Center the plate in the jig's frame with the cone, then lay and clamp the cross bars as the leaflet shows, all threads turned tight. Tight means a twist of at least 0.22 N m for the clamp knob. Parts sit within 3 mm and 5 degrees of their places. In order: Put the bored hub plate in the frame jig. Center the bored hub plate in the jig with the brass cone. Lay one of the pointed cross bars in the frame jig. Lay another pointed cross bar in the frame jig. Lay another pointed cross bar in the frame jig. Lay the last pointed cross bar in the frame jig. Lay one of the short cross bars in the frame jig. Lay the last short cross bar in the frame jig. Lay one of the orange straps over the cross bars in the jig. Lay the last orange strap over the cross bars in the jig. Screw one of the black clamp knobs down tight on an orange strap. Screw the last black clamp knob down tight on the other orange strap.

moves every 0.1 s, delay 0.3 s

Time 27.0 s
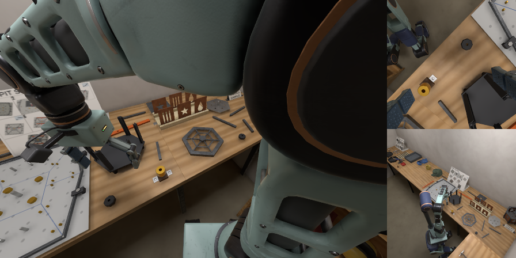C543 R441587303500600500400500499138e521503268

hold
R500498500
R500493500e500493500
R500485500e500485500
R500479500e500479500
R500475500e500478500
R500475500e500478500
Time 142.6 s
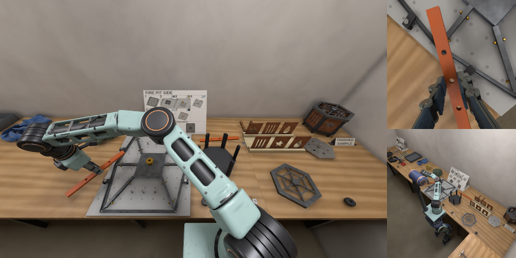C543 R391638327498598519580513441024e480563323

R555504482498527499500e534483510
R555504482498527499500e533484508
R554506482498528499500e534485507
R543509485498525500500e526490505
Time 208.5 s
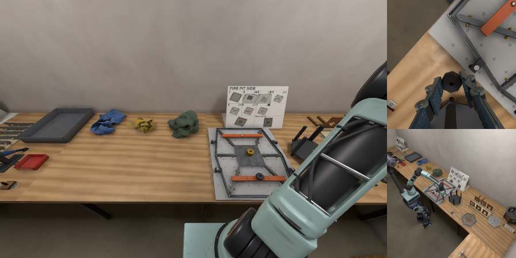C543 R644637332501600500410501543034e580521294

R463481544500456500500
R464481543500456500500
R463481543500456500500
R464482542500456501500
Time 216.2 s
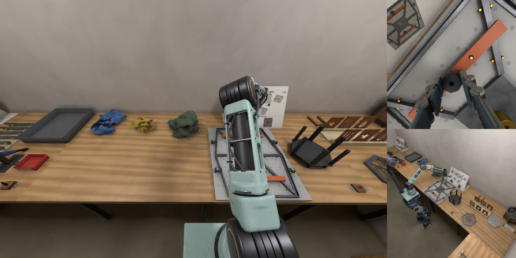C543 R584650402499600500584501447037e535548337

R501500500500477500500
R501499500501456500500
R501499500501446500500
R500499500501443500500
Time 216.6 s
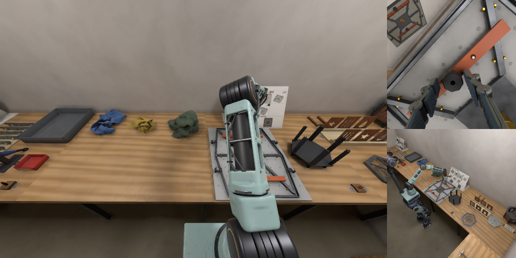C543 R584650403499600500588501452049e535548337

R500500500501444500500
R500500500501442500500
R500500500500443500500
R500500500500443500500
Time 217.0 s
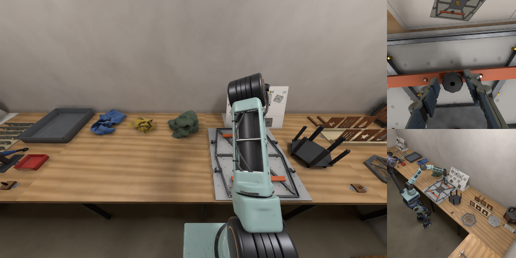C543 R584650403499600500598501519049e540544335

R501500500501445500500
R501500500501443500500
R500500500500444500500
R500500500500444500500
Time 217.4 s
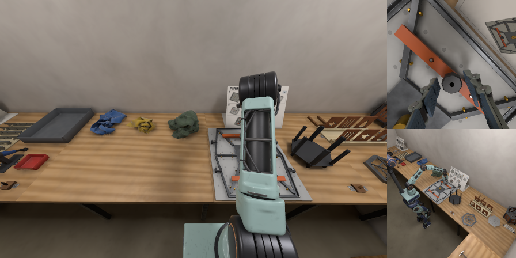C543 R584650402499600500541500591049e545542333

R500499500500443500500
R500499500501443500500
R500500500501444500500
R501501500500443500500
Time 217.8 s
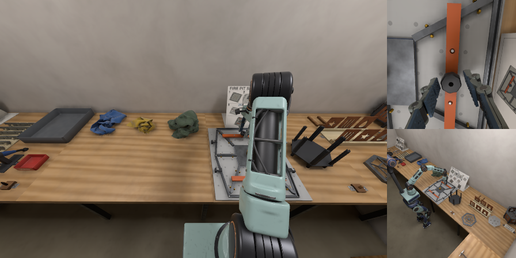C543 R584650402499600500459500591049e551540331

R500500500500444500500
R500500500500444500500
R500500500500444500500
R500501500500444500500
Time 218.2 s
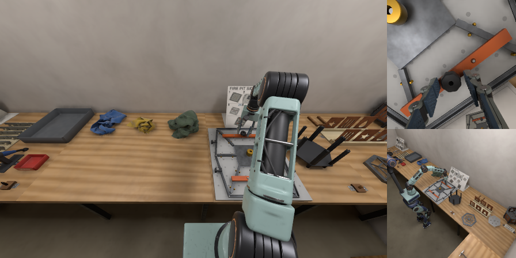C543 R584650403500600500405499530049e557539329

R500501500500443500500
R501500499500444500500
R500500500500444500500
R500500500500443500500
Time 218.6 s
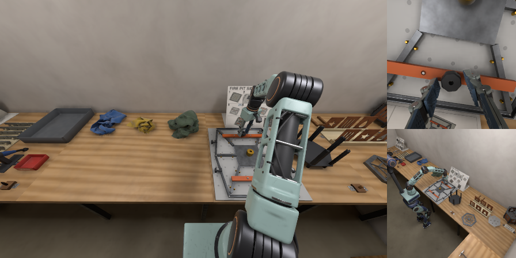C543 R584650403499600500414500448049e564540327

R500500500500443500500
R501500500500444500500
R500500500500444501500
R500500500500444501500
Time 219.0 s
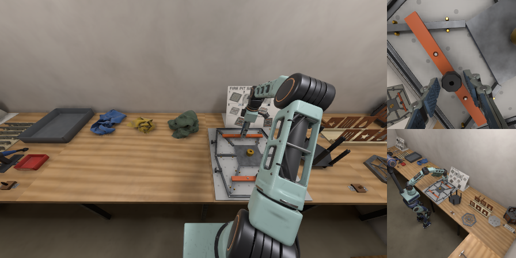C543 R584650402500600500481500402049e570541325

R500500500501443500500
R500500500501443500500
R500500500500444500500e516509495
R501500500500447500500
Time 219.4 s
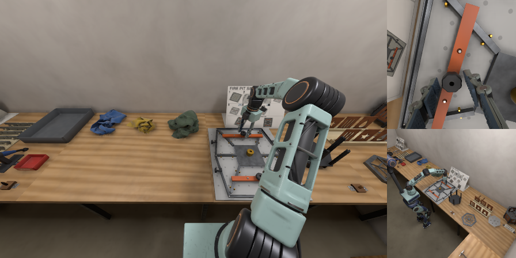C543 R584650403499600500561500421049e576543323

R500500500500466500500
hold
hold
hold
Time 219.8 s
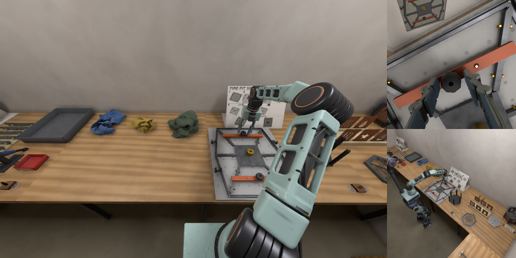C543 R584649402499600500599501486049e582546321

R501500500500500500460
R500500500500500500460
R500500500500500500460
R500500500500500500460
hold
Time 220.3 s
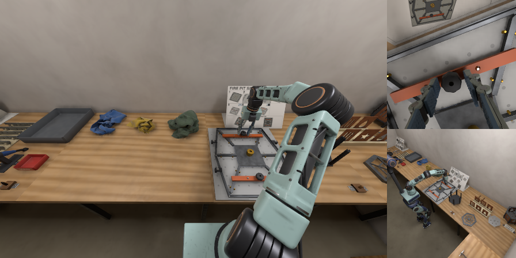C543 R584649403499600500600501491049e582546321

hold
R500500500500504500500
R500500500500525500500
R500500500500548500500
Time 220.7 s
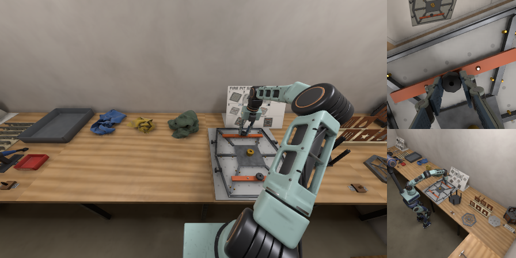C543 R584649403499600500600501491034e582546321

R500500500500557500500
R500500500500559500500
R500500500500560500500
R500500500500560500500
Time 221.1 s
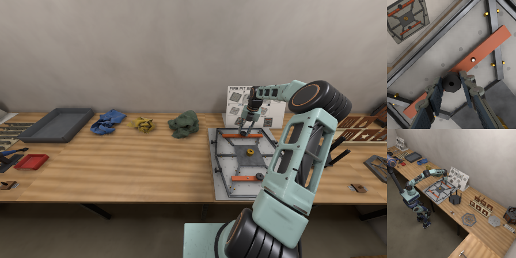C543 R584650403499600500584501446034e580545322

R500500500500560500500
R500500500500560500500
R499500501500561500500
R499500501500560500500
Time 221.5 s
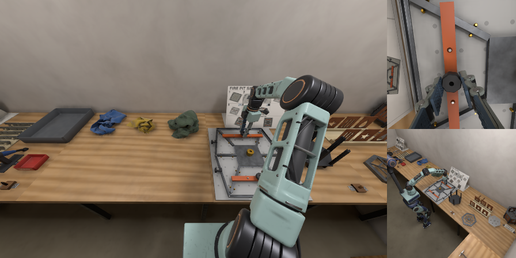C543 R584650402499600500511500401034e574542323

R499500501500561500500
R499500501500560500500
R499500501500561500500
R499500501500561501500
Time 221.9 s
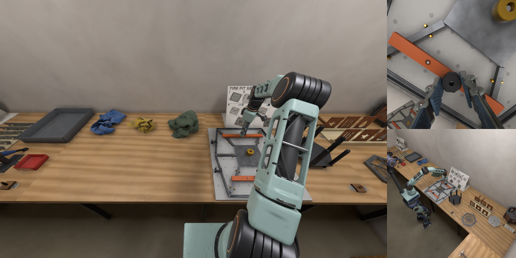C543 R584650402499600500429500429034e567540325

R499500501500560501500
R499500501499561501500
R499500501499559501500
R499500501500560500500
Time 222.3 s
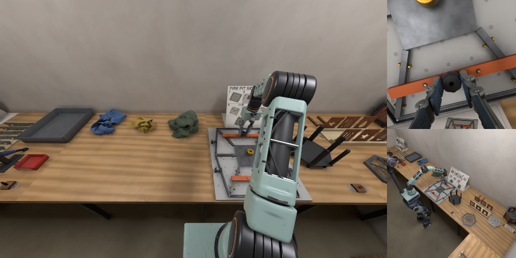C543 R584650402500600500401500512034e560539328

R499500501500560500500
R499500501500561500500
R499500501500560500500
R499500501500560500500
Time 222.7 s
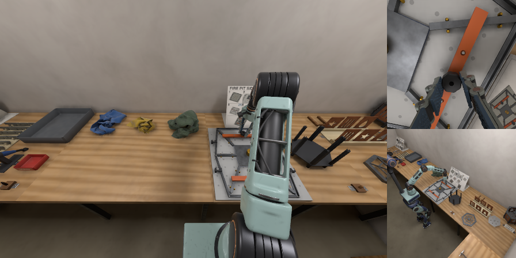C543 R584650402499600500448500585034e554540330

R499500501499560500500
R499500501499560501500
R499500500499560500500
R499500500499561500500
